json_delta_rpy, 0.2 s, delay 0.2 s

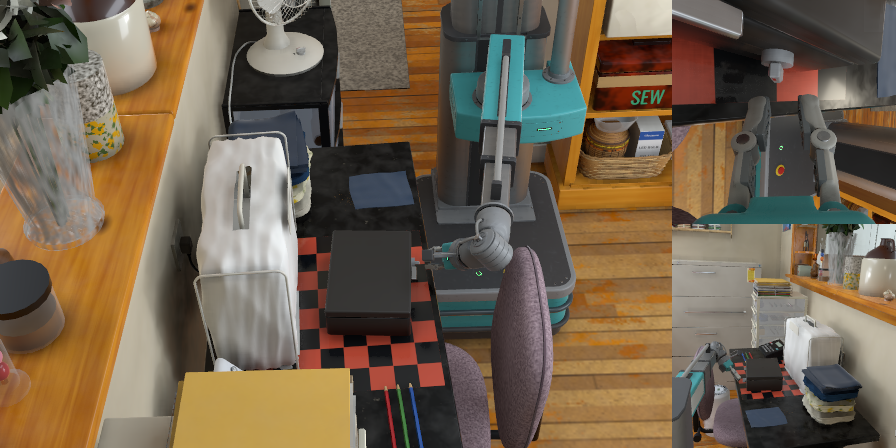R 655 -241 47, -51 -60 -62, -73 -8 68, 18. Camera 2024 -366 1431, -73 -4 -68, -1 100 -5

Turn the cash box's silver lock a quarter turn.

{"arm": {"position": {"x": -0.1, "y": 0.0, "z": 1.5}}}
